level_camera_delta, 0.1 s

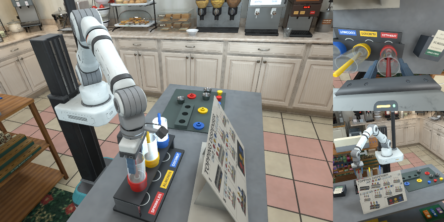R -125 486 468, -8 100 3, -20 1 -98, 57. Base. Camera 690, -3 54 84, 100 6 0

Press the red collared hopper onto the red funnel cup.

R497501500500500498491 B500500500
